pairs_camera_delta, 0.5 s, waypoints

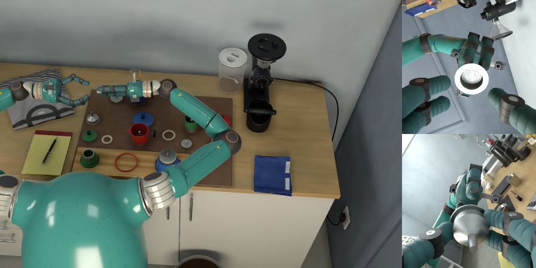R -356 -159 1742, -100 3 -7, -7 0 100, 26, tips 0 -22 145, 12 22 147, -12 21 147. L -418 -156 1737, 100 -1 7, -3 -97 25, 37, tips 0 28 145, 12 -26 146, -12 -26 146. Base. Camera 1551, 4 -62 -78

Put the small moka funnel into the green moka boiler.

R: position x=+0 y=+0 z=+0 grip=-15 thumb thumb_x=+0 thumb_y=+12 thumb_z=-4 index index_x=+0 index_y=-11 index_z=-3 middle middle_x=+0 middle_y=-10 middle_z=-4 | L: position x=+31 y=-2 z=+5 rotation rx=+0.0 ry=+0.0 rz=+0.1 grip=+1 thumb thumb_x=+0 thumb_y=-1 thumb_z=+0 index index_x=+0 index_y=+0 index_z=+0 middle middle_x=+0 middle_y=+1 middle_z=+0 | base forward=+0 left=+0 turn_left=+0.0
